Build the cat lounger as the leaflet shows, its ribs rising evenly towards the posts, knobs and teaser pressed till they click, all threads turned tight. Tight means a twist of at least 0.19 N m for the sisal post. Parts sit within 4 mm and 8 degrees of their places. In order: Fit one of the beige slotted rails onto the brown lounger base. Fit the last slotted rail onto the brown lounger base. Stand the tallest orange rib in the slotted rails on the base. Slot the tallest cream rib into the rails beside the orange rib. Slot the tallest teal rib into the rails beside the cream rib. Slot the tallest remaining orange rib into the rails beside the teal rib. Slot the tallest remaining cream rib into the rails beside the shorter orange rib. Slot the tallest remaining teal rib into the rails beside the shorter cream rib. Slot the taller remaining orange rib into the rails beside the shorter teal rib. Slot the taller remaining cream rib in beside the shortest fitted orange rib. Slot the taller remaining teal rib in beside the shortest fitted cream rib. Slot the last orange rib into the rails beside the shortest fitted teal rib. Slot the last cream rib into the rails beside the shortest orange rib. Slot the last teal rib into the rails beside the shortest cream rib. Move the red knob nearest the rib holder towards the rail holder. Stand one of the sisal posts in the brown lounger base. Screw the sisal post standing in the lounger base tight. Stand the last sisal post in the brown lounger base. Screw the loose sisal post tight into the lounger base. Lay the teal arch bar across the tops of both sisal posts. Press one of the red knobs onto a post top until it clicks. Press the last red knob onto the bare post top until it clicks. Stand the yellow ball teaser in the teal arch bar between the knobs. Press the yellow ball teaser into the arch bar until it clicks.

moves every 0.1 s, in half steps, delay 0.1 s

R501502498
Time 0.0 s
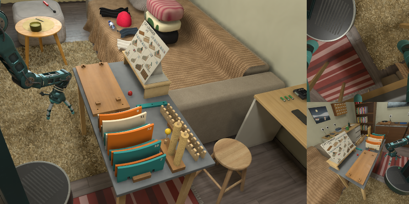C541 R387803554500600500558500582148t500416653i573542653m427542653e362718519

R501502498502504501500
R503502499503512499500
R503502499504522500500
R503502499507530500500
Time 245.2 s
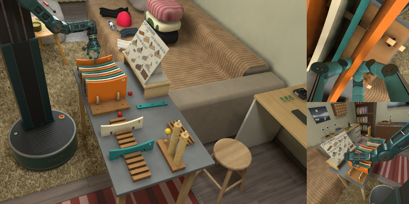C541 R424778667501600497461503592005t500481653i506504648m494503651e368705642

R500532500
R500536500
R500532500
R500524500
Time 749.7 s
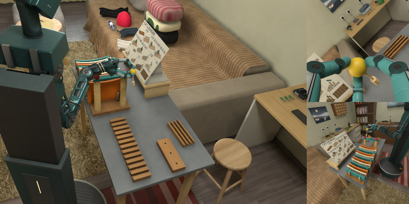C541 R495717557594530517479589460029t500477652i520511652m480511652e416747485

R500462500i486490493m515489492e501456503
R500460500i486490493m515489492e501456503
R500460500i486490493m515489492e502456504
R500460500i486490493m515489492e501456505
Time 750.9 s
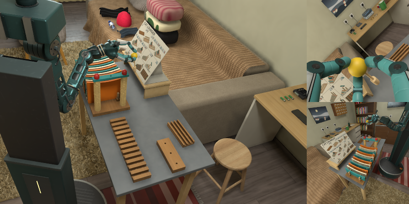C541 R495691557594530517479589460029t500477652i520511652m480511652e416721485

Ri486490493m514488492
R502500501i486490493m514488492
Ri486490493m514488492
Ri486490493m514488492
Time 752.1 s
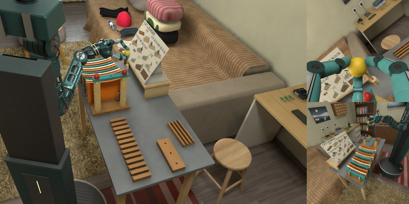C541 R483693562588533534485587452029t500477652i520511652m480511652e413720479

R429548535493462505500i486489493m514488492
R437556533493464505500i486489493m514488492
R444558532494466503500i486489493m514488492
R456554528495472501500i486489493m514488492
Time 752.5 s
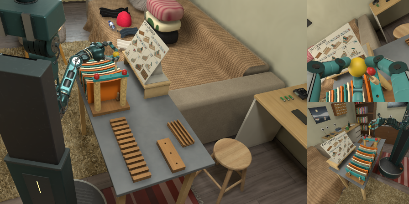C541 R468702570575538553496584445029t500477652i520511652m480511652e411720470

R470542519497480501500i486489493m514488492
R482530510499490502500i486489493m514488492
R493516505499496502500i486489493m514488492
R497508501i486489493m514488492
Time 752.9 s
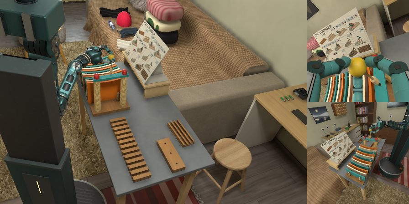C541 R463709573568540561502582443029t500477652i520511652m480511652e410720466

Ri486489492m514488492
Ri486489492m514488492
Ri486489493m514488492
Ri486489493m514488492
R497504501i486489493m514488492
Ri486489493m514488492
Ri486489493m514488492
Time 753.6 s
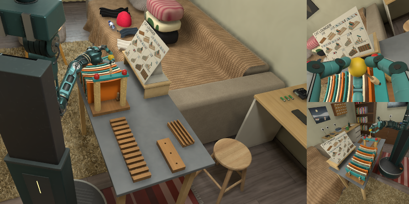C541 R462710573568541561502582443029t500477652i520511652m480511652e410720466

Ri486489493m514488492
Ri486489493m514488492
R500506500i486489493m514488493
R500510500i486489493m514488493
R499516497501500498500i486489493m514488492
R499518497i486489493m514488492
R498518499i486489493m514488492
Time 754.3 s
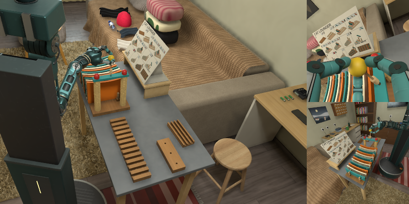C541 R463711573568540561503582443029t500477652i520511652m480511652e410720465

R500518500i486489493m514488492
R500518500i486489493m514488492
R500518500i486489493m514488492
R497516501i486489493m514488492
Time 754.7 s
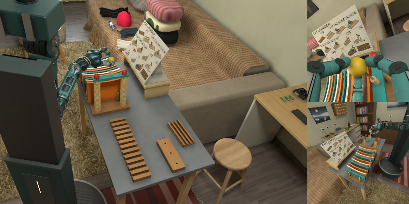C541 R463713573568540561503582443029t500477652i520511652m480511652e410720465

R497512501i486489493m514488492
Ri486489493m514488492
Ri486489493m514488492
Ri486489493m514488492
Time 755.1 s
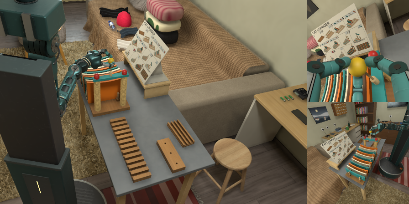C541 R463715573568540561503582443029t500477652i520511652m480512652e410720464

Rt500510496i490492495m510490495
Rt500503499i496497499m504497499
Rt500499500i501500500m499500500
Rt500499500
Rt500499500i501501500m499501500
Rt500498500i502501500m498501500
Rt500494500i506503500m494503500
Rt500492500i507504500m493504500
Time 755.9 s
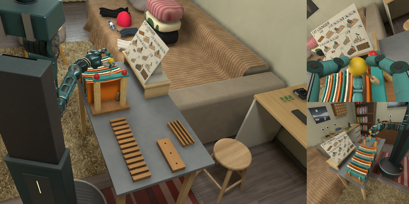C541 R463715573568540561503582443035t500474652i522513653m477513653e410720464

Rt500495500
hold
R498504499t500499500
R489496491
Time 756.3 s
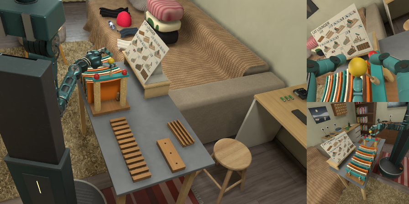C541 R462715573568540561503582443049t500467652i529517653m471517653e410720464

R479486481
R473478475
R471474474501502503500t500498500i502501500m498501500
R469470475500504507500
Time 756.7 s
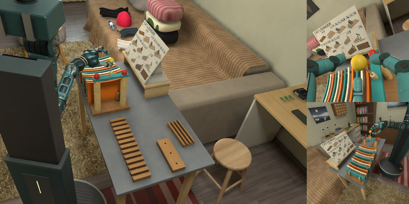C541 R458711569568540561503582443050t500467652i529517653m471517653e409720461

R468466479498508515500
R468466484497514524500
R470470492496516530500
R477480503494516534500
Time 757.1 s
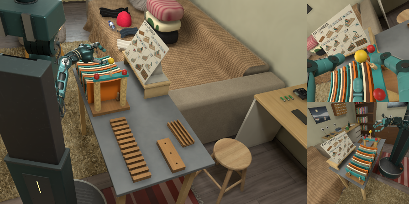C541 R452703565567549556488581443054t500465652i531518653m469518653e411720462

R487490513493516535500
R495496520490516536500
R502498524486514536500
R509498524484510535500
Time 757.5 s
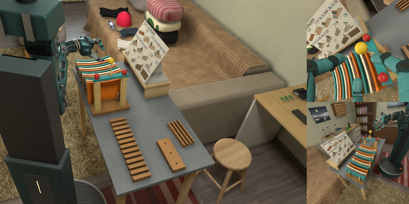C541 R449701567558568546462572442054t500465652i531518653m469518653e411720478

R515498522483510537500
R518500520481508536500
R522500518480508534500
R526502515479508532500
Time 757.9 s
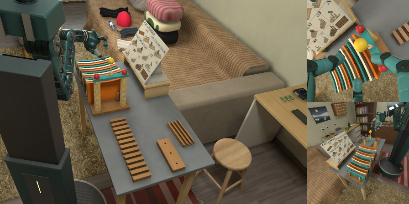C541 R452702571541585533443552437054t500465652i531518653m469518653e413716499

R527502513477506531500
R530504513476504532500
R533506510476504532500
R534508509477504531500
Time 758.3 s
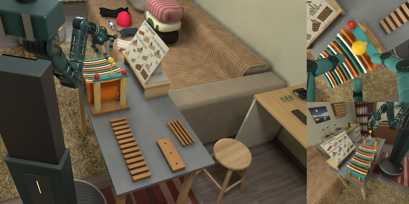C541 R457702574521596517431526433054t500465652i531518653m469518653e422708514

R534510506478504529500
R527512505481504524500
R520512502488502516500
R509508501495500509500
